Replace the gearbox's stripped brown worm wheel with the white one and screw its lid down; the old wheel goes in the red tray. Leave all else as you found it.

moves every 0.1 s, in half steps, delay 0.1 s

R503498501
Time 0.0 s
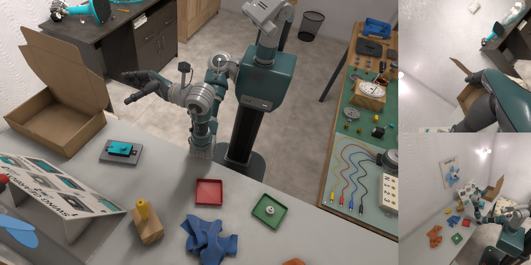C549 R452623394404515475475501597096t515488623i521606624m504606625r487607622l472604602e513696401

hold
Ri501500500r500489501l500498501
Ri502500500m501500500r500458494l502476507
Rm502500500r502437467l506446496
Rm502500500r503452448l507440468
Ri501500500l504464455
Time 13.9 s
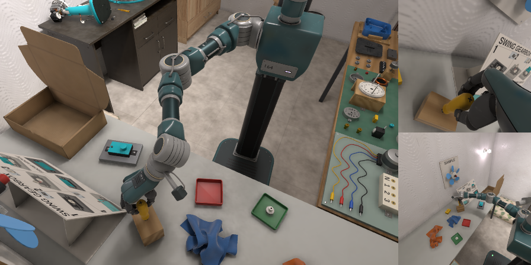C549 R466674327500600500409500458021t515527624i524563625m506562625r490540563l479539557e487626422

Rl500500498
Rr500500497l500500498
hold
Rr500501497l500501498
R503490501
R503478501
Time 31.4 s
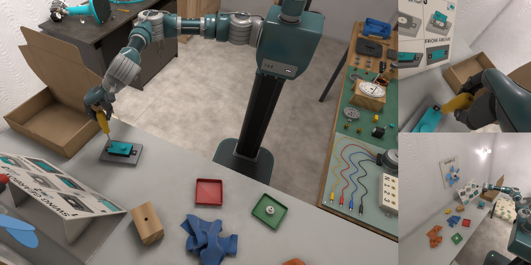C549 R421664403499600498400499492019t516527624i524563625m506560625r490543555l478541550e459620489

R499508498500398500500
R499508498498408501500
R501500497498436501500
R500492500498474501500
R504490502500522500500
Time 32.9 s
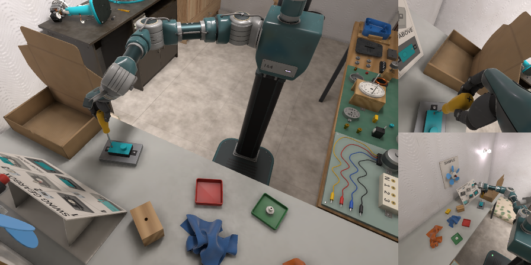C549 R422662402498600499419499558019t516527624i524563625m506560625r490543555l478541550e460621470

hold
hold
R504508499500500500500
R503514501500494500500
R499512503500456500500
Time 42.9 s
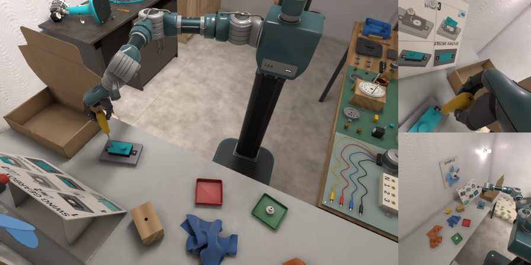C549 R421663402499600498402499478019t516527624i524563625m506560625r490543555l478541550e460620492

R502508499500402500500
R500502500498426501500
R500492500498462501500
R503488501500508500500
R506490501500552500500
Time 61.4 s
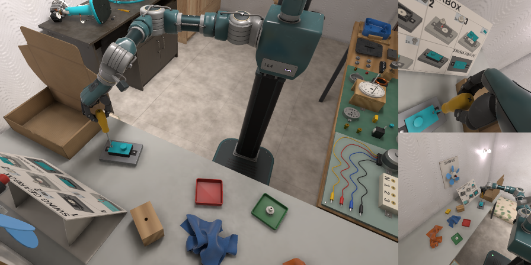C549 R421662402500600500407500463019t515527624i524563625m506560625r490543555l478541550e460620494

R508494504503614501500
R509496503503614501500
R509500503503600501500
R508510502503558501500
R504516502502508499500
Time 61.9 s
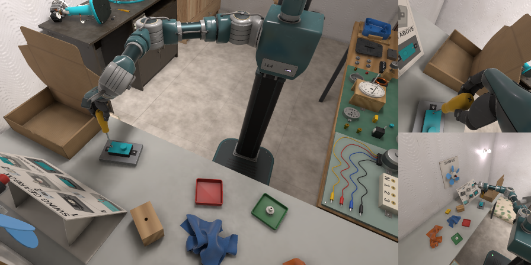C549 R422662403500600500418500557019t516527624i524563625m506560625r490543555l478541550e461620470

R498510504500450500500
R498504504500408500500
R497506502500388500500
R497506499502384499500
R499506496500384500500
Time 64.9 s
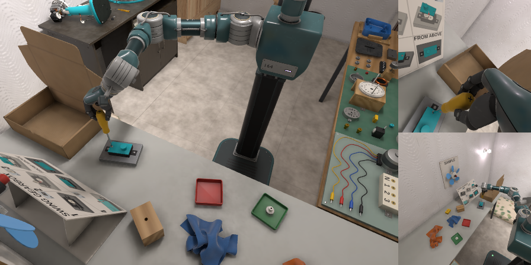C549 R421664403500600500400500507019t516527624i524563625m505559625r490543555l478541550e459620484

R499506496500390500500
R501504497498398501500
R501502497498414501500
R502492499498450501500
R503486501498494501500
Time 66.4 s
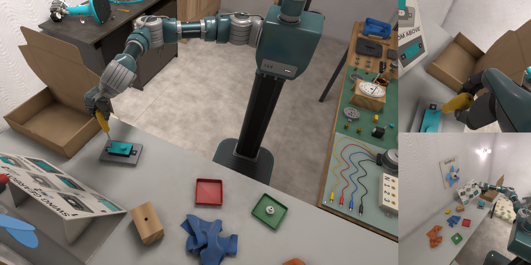C549 R422662403501600500415501553019t515527624i524563625m505560625r490543555l478541550e460620472

R501514504500470500500
R497510502500420500500
R494510502502394499500
R496510501502386499500
R498510497500384500500
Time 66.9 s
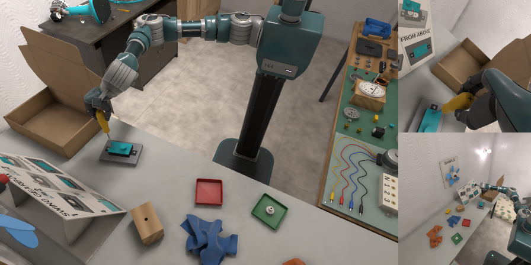C549 R421663403500600500403500523019t515528624i524563625m505560625r490543555l478541550e459620480

R499510496501386502500
R501510497501392502500
R501510497500398500500
R501506497498420501500t505519495
R500496500498458501500
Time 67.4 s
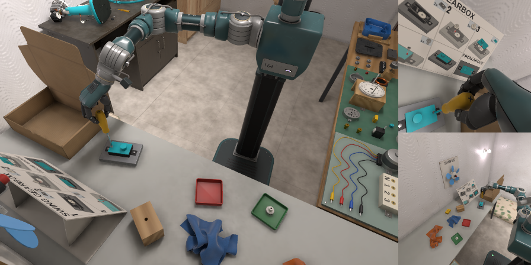C549 R420663402500600501427500431019t515528624i524563625m505560625r490543555l478541550e460620499

R504490502500504500500
R505490504500550500500
R508492504498582501500
R508494504498600501500e492498452
R506496505500608500500e492496431
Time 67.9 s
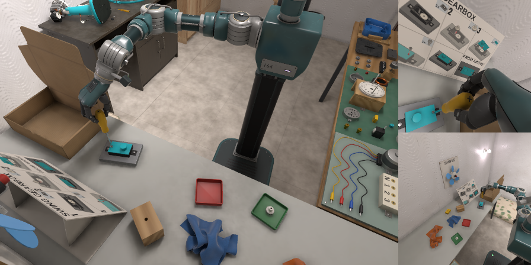C549 R420662402500600500418500443019t516527625i525563625m505560625r490543555l478541550e460620498

R508496504501612502500e495500411
R508498504503612501500e500502403
R509498503503612501500
R509498503503606501500
R510498500502568499500
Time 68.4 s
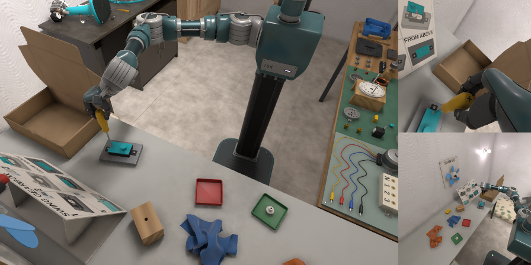C549 R421662403500600500408500538019t516527625i525563625m505560625r490543555l478541550e460620476

R506498501502526499500t502519494i497484494
R503496505
hold
hold
R501500497
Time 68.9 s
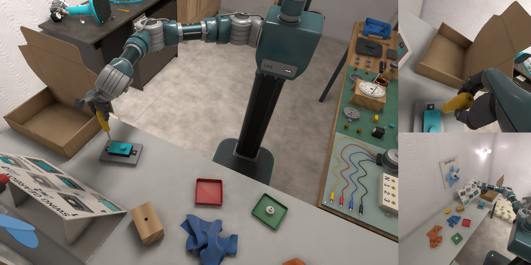C549 R422662403500600501423500564019t515528624i525563625m505560625r490543555l478541550e461620468

R499502496
R501508497
R503514501500494500500
R501512502500456500500
R498504501500414500500
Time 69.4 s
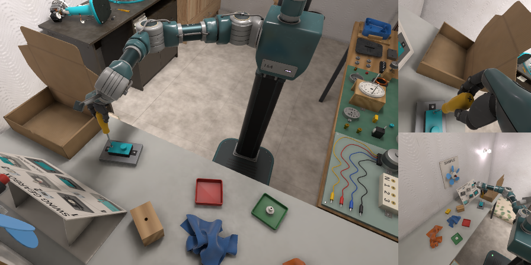C549 R422664402501600501422500563019t515528624i525563625m505560625r490543555l478541550e461621467

R498504504500390500500
R498504501500386500500
R502504499500386500500t505519494m501496498
R502506496500388500500
R502504499498394501500
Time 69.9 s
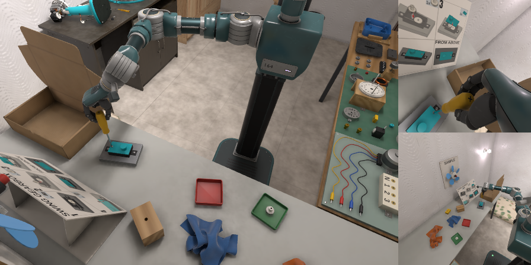C549 R421664402500600501403500478019t515527624i525563625m506560625r490543555l478541550e459620490

R502504499497400499500
R500504500498428501500
R500504500498466501500
hold
hold
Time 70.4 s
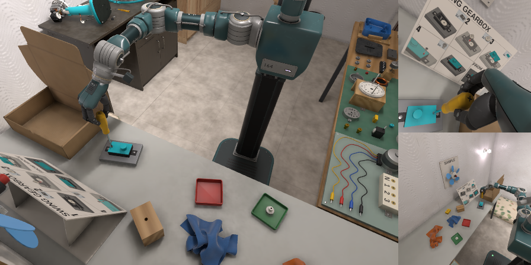C549 R420664401499600500441500419019t517527624i525563625m506559625r490543555l478541550e461619500

R502502503
R502492503
R506480501
R510466493500502500500
R518458483500504500500
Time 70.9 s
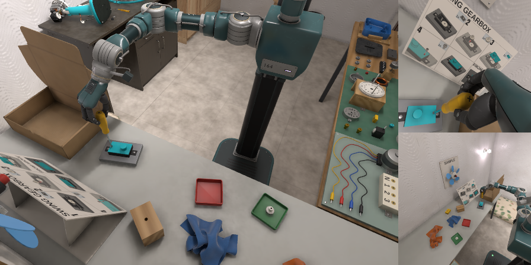C549 R420662401499600500441500419019t517527624i525563625m506559625r490543555l478541550e461619500

R529466461500508500500
R540480441498512501500t502519494i496484494m500497499
R550490425500514500500e493496432
R556492416500516500500e495496419
R563490404500518500500e501496402
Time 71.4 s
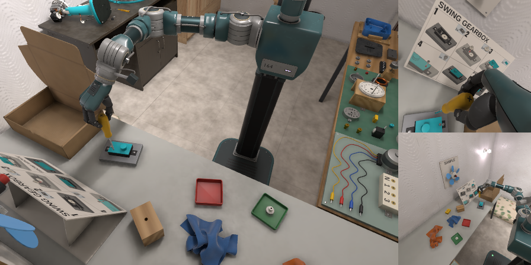C549 R428656389500600500435500424019t516527624i523563625m506560625r490543555l478541550e459619489

R568492398501520502500e511498391
R570490394501522502500e519494383
R569492395500522500500e528492384
R567490396498520501500
R566492402498520501500
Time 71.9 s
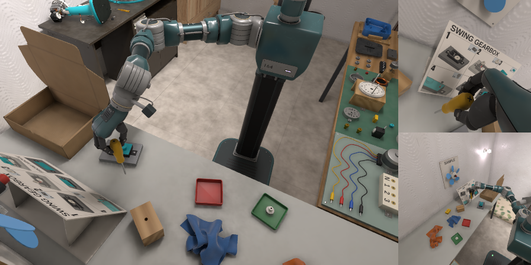C549 R445654362500600501422500438019t516527624i523563625m506560625r490543555l478541550e463617460

R562492410498518501500
R556492418500516500500
R546492430501514502500
R542494440498512501500
R535496452498510501500
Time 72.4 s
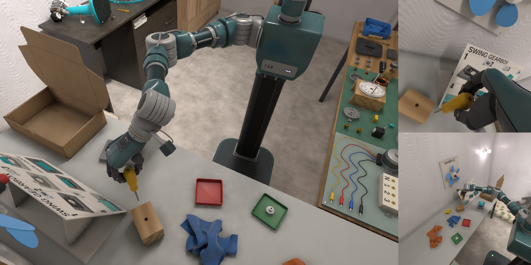C549 R459653338500600501413500451019t516527624i523563625m506560625r490543555l478541550e476615434

R529496461498510501500
R521494471
R515496480500504500500
R509498492
R506498498
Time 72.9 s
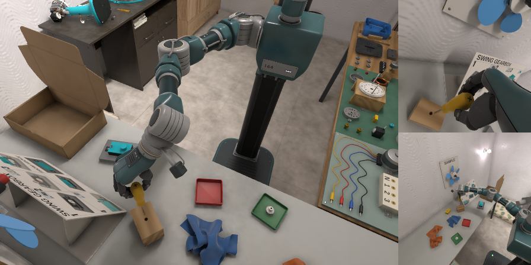C549 R466652328500600501410500457019t516527624i523563625m506560625r490543555l478541550e486613423

Rt501519495
hold
R504500502
R504510502499500503500
R507522503
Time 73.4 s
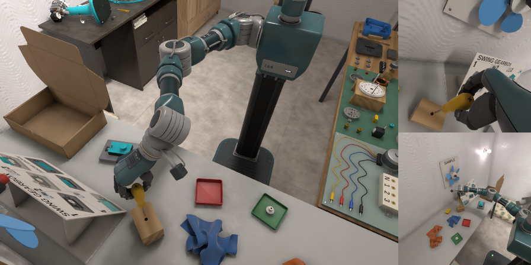C549 R466652327500600501409500458019t515527624i523563625m506560625r490543555l478541550e487613422

R506534501
R504544502498502501500
R502556503498506501500
R502560503500510500500
R504556502500510500500
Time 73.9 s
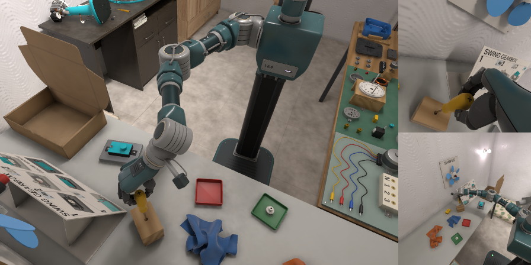C549 R466662327498600500409498459019t515527624i523563625m506560625r490543555l478541550e486618422

R504546499500508500500
R504532502
R502520503500504500500
R501510504
hold
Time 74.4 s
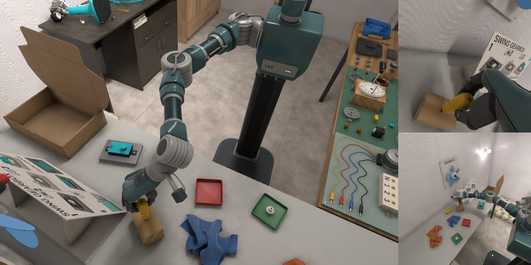C549 R467674327499600500406499465019t515527624i523563625m506560625r490543555l478541550e488623421

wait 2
Rt502510498i499492498m500498500
R503496501t500501500i500499500m500499500
Rt500499500i500501500m500501500
R504496502t500499500i500501500m500502500
R504494502t500498500i500502500m500503500
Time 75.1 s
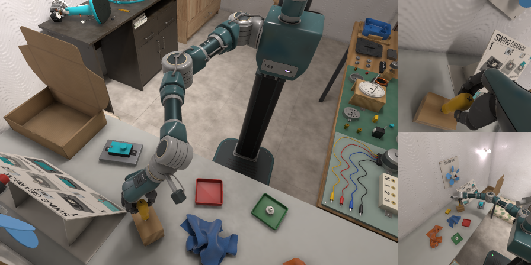C549 R466674327499600500406499466023t515525625i523564625m506561626r490543555l478541550e488623421

R502492503t500498500i500502500m500503500
R504486502t500493500i500508500m500511500r500499504l501498502
R502480503t500489500i500514500m500516500l501498505
R504468502t500485500i500517500m500519500r500498507l500499504
R504458502t500490500r500499503l500500506
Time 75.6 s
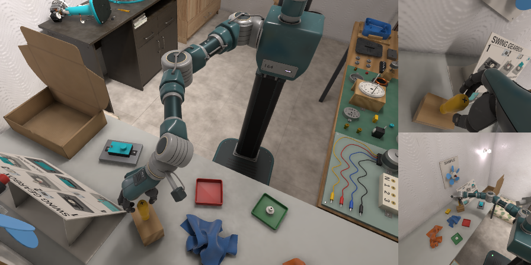C549 R466671327499600500406499466045t515516625i523576626m506576626r490542559l479539554e488622421

R504450502r500500502
R502452503r500500502
R503460501
R503472501r500500502
R504484502r500500502l501499501
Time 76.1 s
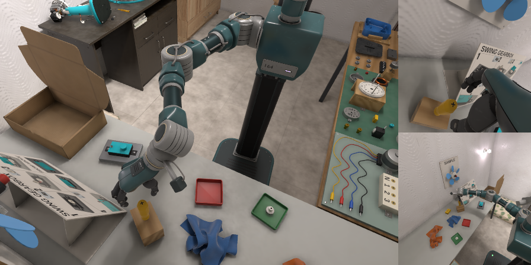C549 R466660327499600500406499466062t515508625i523585625m506585626r490541564l478540559e488617421

hold
hold
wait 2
Rt500498500i499504501m500495498
Rt500492500i497510501m499481489
Rt500485500i494515500m499463469
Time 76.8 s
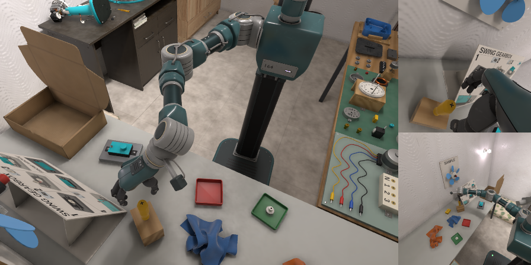C549 R466659327499600500406499466063t515507625i523588626m506581624r490541565l479539560e488616421

Rt501483498i494515497m500467461
Ri495509498m501482464
hold
hold
Rm500500498
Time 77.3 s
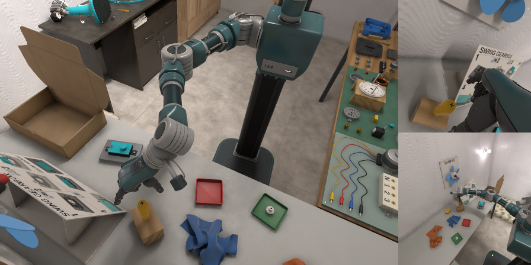C549 R466659327499600500406499466071t516489623i515605624m506543576r490541565l479539560e488616421

hold
R502498503t500507502i500492502
R496498519497504502500t500513502i500487502
R489498541492510503500t500516501i500484501
R481500564487518502500i500489500
R476500582482522502500t499509500i500490500
R469498601479528502500i500496500
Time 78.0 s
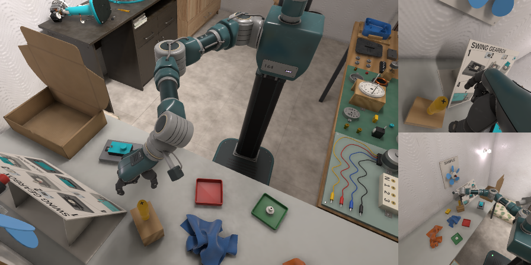C549 R464659335497600495404496473046t516504625i515588626m506543575r490541565l479539560e481617428

R465498616477532501500t500505500i500496500
R462500622475532502500
R462502622475534502500
R464508621473536504500i500498500m500500499
R463516620473536504500t500508499i500491499m500500498r500500499l500501498
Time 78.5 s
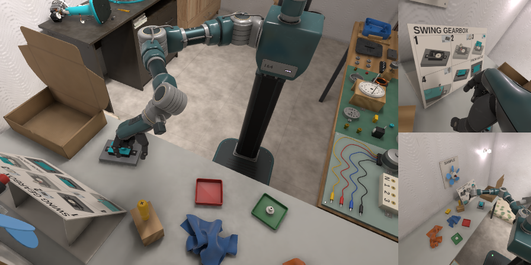C549 R454659363490596475400490502036t515511625i515582626m506543575r490541565l479539560e464620457

R465534616472536502500t500499500i500499500m500500499r500500501l500501500
R468552609472538502500t500499500i500503500
R472570594473536504500m500500501l500500501
R478580578475534502500
R482582563478530503500
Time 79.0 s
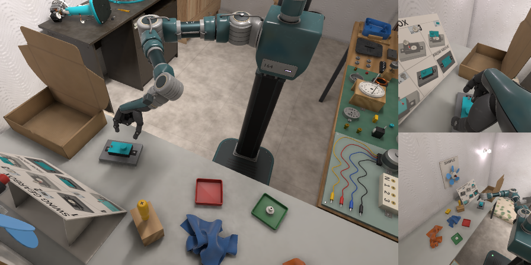C549 R443672394474585455408493539035t515512624i515581625m506543574r490541566l479539560e460625486

R487576552481526504500
R491564540485520503500
R494552533488516501500
R495536525491512501500
R498526518493510500500
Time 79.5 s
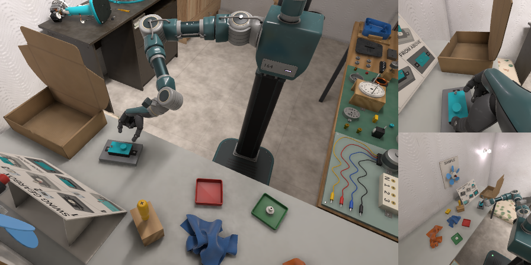C549 R440688404464578449417498556035t515512624i515581625m506543574r490541566l478539560e460628491

R500514510
hold
hold
hold
R499506496t500506500i500495500
R495516489
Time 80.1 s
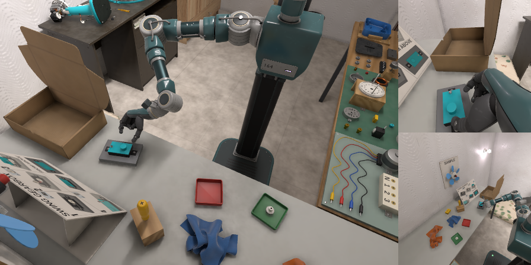C549 R439692407462577448420500560035t515512624i515581625m506543574r490541566l478539560e460629491

R492526484t500505500i500495500
R489530483t500504500i500495500
R489530483t500504500i500495500
R491526487t500504500i500495500
R493518490t500504500i500495500
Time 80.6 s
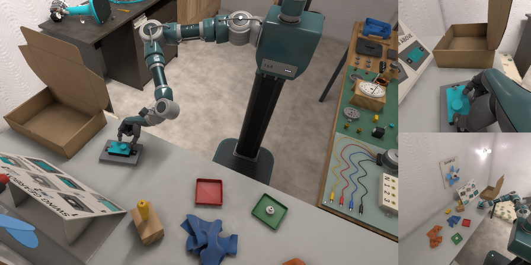C549 R436699403462577448420500560023t515520625i515573625m506543574r490541566l478539560e460632487

R497512492t500504500i500495500
Rt500505500i500495500
Rt500505500i500495500
Rt500505500i500495500
Rt500505500i500494500
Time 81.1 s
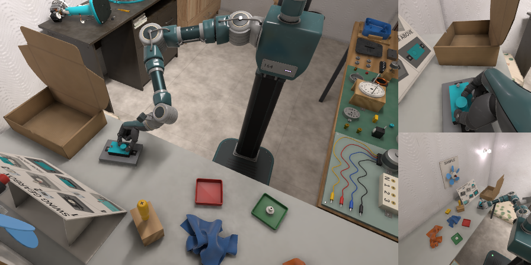C549 R435702401462577448420500560013t516527625i516566626m506543574r490541566l478539560e461634484

Rt500501499i500498499
Rt500506498i501493498m500500499r500500499l501500499
Rt501512496i502488496m500500497r500500497l501500497
Rt501515496i502486496
Rm500500497r500500497l501500497
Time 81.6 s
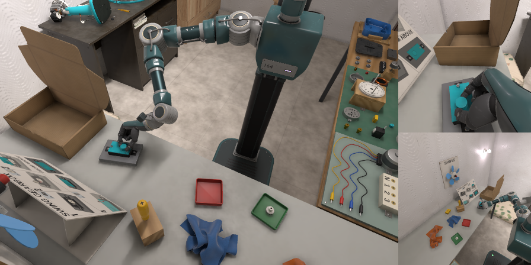C549 R435702401462577448420500560009t516529624i516563625m506543573r490541565l479539559e461634484

Rm500500497r500500497
Rm500500497r500500497l500500498
Rm500500497r500500497l500500498
hold
Rm500500497r500501497l500501498
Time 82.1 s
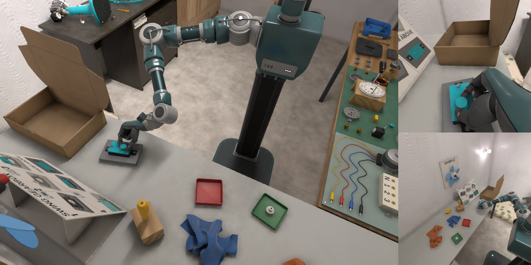C549 R435702401462577448420500560009t515529624i516563625m506544568r490540560l479540554e461634484

R503496501
R501490502m500500497l500501498
R501486502r499501498
R503486501
R503488501m500501499r500501499l500501499
R503488501
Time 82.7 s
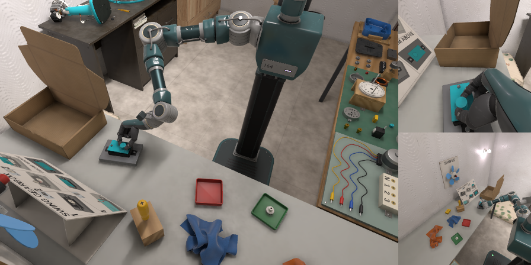C549 R435700401462577448420500560009t515529624i516563625m506544564r490542557l478541552e461633485

R502486503
R502486503
R503486501
R503488501
hold
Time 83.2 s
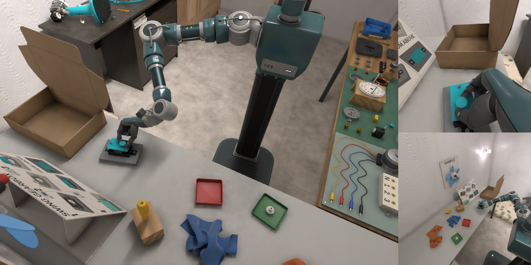C549 R435697401462577448420500560009t515529624i516563625m506545563r490542556l478542551e460632486

hold
hold
R504488499
R505476497
R513472487
R525476473
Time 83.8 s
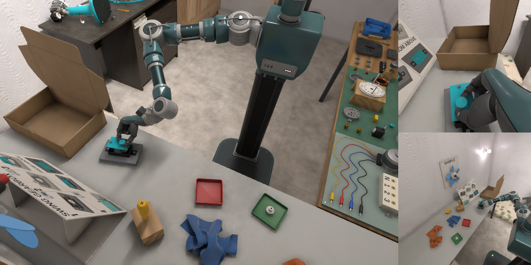C549 R435694400462577448420500560009t515529624i516563625m506545563r490542556l478542551e460631486

R537486455
R545494442
R555500431
R561502427
R559516431498498501500
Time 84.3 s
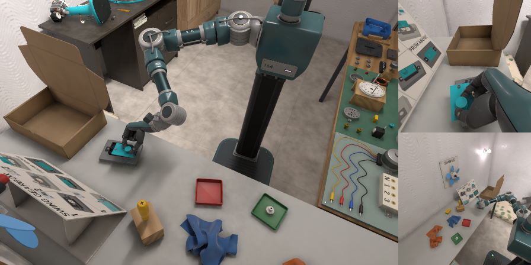C549 R444691388462577448420500560009t515529624i516563625m506545563r490542556l478542551e462635473

R550532439e524522428
R541548453e522512437
R531552464e522510447
R522552475
R514548485
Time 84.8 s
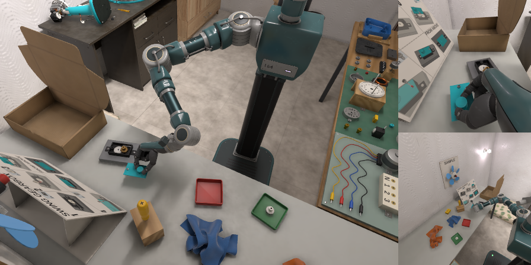C549 R456700373462576448419500559009t515529624i516563625m506545563r490542556l478542551e467640455

R510542493500498500500
R506534498
R504526502
R501516502
R501508502
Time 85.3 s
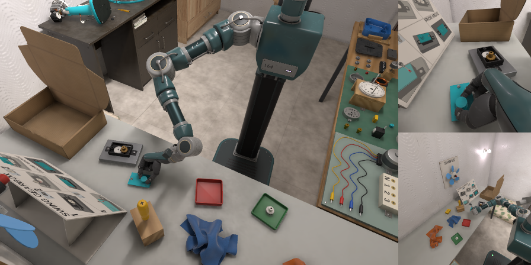C549 R458711370462576447419500559009t515529624i516563625m506545563r490542556l478542551e471645451

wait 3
R503498501t501507498i501493498
Rt499500500i500499500
Rt500499500i500501500
R503494501t500499500i500502500
R505486504t500498500i500502500
